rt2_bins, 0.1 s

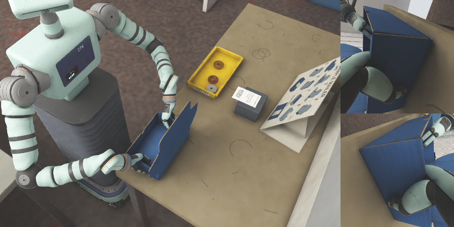R 470 -143 920, 51 -2 -86, 4 100 0, 3, tips 11 32 103, 18 48 104, 2 49 103. L 465 99 924, 54 -1 -84, -1 100 -2, 5, tips 11 -32 102, 18 -49 104, 4 -50 104. Base. Camera 815 -519 2063, -29 48 -83, 85 52 0

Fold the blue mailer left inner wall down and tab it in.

0 128 128 128 128 128 128 255 128 128 128 128 128 128 128 128 128 128 128 128 128 128 128 255 128 129 129 128 127 128 128 128 128 128 128 128
